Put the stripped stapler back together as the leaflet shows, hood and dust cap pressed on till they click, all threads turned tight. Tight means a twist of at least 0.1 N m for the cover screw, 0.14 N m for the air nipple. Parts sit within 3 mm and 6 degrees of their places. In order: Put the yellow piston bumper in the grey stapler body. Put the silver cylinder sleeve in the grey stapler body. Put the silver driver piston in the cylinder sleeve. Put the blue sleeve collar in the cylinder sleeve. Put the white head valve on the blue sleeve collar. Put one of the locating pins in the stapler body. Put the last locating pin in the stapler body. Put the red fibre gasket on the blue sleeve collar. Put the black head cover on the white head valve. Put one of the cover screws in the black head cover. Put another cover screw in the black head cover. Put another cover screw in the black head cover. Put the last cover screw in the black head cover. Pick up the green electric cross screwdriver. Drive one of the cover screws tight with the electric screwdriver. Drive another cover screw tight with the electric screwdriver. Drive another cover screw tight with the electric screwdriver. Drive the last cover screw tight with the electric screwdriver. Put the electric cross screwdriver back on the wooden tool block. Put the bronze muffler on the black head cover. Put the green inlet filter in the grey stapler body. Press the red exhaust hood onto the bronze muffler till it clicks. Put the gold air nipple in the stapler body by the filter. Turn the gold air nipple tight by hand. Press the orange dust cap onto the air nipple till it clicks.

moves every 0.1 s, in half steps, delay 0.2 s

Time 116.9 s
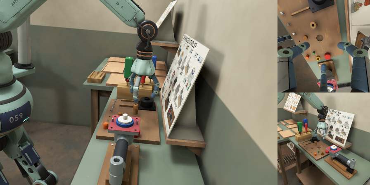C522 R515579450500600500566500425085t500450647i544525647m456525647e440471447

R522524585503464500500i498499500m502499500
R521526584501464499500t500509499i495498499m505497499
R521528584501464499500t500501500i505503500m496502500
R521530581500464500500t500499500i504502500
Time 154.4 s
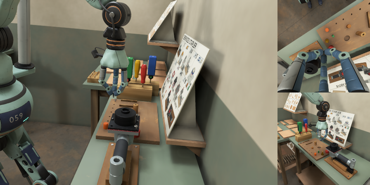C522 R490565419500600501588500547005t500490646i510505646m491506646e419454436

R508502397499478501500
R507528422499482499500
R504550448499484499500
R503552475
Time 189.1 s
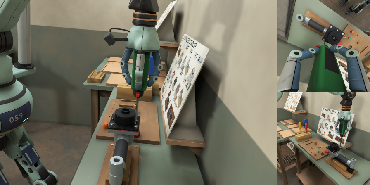C522 R510544386500600499508500600037t500477645i525513646m474512646e431467423

R503512500500502500500
R500512500500502500500
R499512501500502500500
R500514500
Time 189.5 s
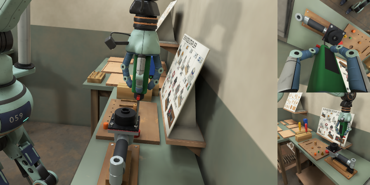C522 R510547387500600499510500600037t500477645i525513646m474513646e432468423

R500514500499502501500
R500514500500504503500
hold
R499514499500502500500
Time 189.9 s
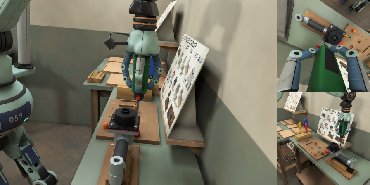C522 R510547387501600499511501599037t500477645i525513645m474513646e432468423

R499514499500502500500t500522489i467481478m539486476
hold
R501512499500502503500
R500514500
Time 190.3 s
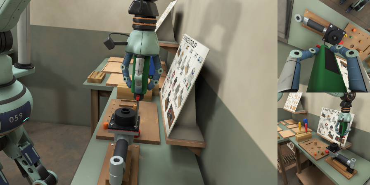C522 R510547387501600499513501599037t500477645i525513645m474513646e432468423

R500514500500502500500
R500512500500504500500
R500512500
R500514500500502503500
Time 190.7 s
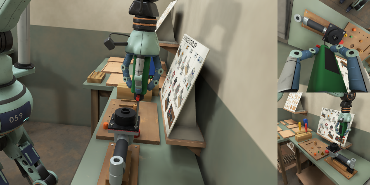C522 R510547387501600499514500599037t500477645i526513645m475513646e432468423

hold
hold
R499514499500502500500
R499514499500504500500
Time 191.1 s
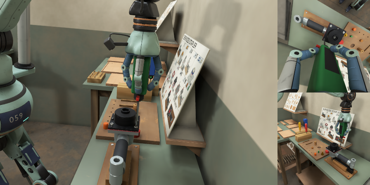C522 R510547387501600499516501599037t500477645i526513645m475513646e432468423

R500514500500504503500
hold
hold
R499514499500502500500i465482478
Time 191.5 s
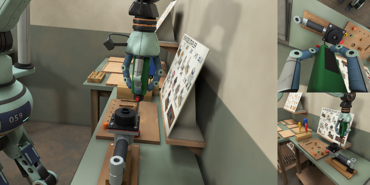C522 R510548387501600499518501598037t500477645i526513645m475513646e432468423

hold
R500514500500502503500
R500512500500504503500
R500514500
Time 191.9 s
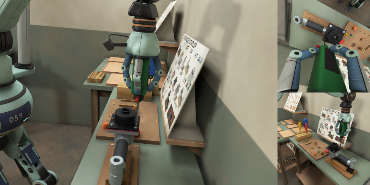C522 R510548386501600499519500598037t500478645i526513645m475513646e432468423

hold
R500514500500502500500
hold
R500512500500502503500
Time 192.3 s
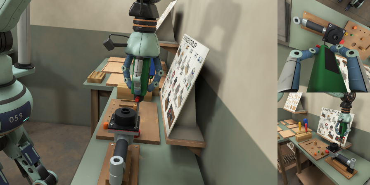C522 R510548387501600499521501598037t500478645i526513645m475513646e432468423

R500512500500504503500
R500514500i464484478m537483476
hold
R500498500500500500500t500521490i461487478m534481477
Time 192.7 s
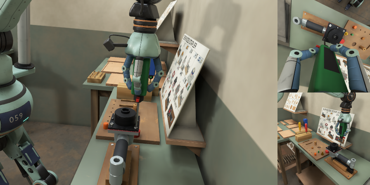C522 R510548387501600499522501597037t500478645i528511645m477515645e432468423

hold
Ri459490477m531478476
Ri458492477m530476476
Ri457493477m529474476
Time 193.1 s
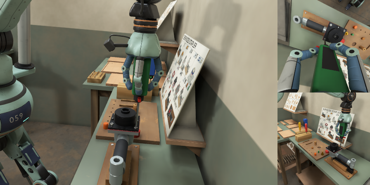C522 R511548386502600499520500598037t500478645i530508645m480519645e432468423

R499500501500500503500
R499498501500486503500i456494477m529473476
R497496500500474500500
R497496500500470500500
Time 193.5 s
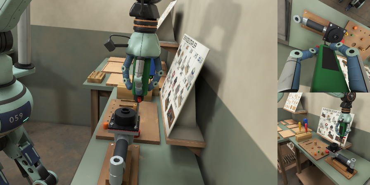C522 R511548386501600499517500599037t500478645i530508645m479517645e432468423

R500494500501470501500
R500492500500472500500
R500492500500474500500
R500490500501478499500
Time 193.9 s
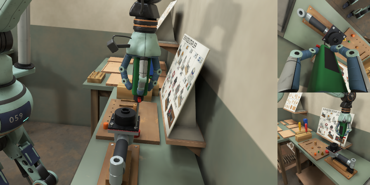C522 R510548386500600500493500600037t500477645i525514646m474512646e432468423

R501488501501482499500i464486477m538483475
R500492500
R499484501500502500500i466484478m539485475
R499460507500510500500
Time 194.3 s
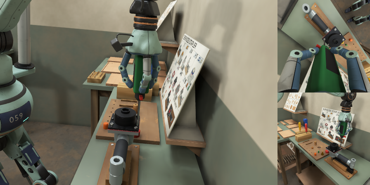C522 R510546387501600500477500597037t500478645i522516645m471509646e432468423

R499444518500516500500i467483478m540486475
R498448535500520500500
R500464554500522500500
R500492565500524500500
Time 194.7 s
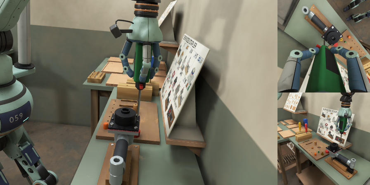C522 R510538389501600500486500599037t500478645i523516645m472510646e431466424

R498518564500524500500i467483478m540487475
R500538545501520501500
R498544527503516500500
R500532511501508499500i467482478
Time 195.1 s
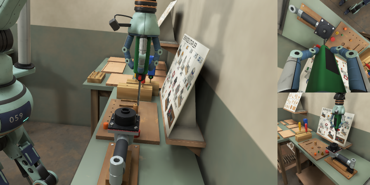C522 R510538403501600499503501600037t500478645i523515645m472510646e428462430

R500514503m541488476
Ri467482478m541488475
hold
hold
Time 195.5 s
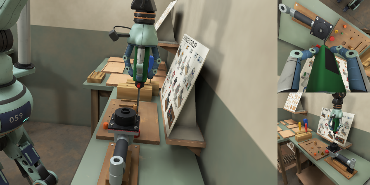C522 R510544405501600500509500600037t500478645i524514645m473511646e429462431

hold
hold
R500502500
R500508497500502500500
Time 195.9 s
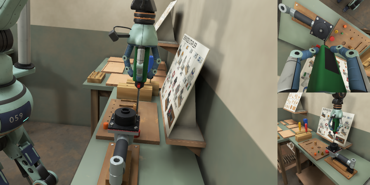C522 R510544405501600500509500600037t500478645i525514645m474512646e428462431

R501512496
R501512499500502500500
R500512500
R499514501500502500500
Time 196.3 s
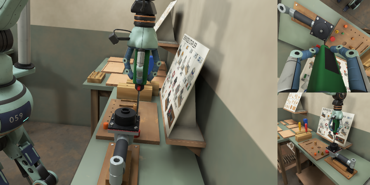C522 R511547404501600500510500600037t500478645i525514645m474512646e429463431

R500514500
R500514500500502503500t499520490i466482478m540487475
hold
R500514500501502501500
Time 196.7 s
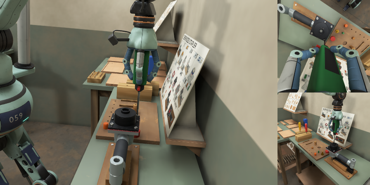C522 R511547404502600500511500599037t500478645i525514645m474512646e429463431

hold
R500512500499502501500
R500512500499504501500
R500514500
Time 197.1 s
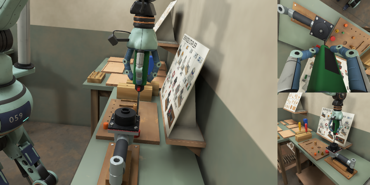C522 R511547404502600500512500599037t500478645i525513645m474513646e429463430

R500514500500502503500
R500512500500502503500
hold
R500514500500502503500
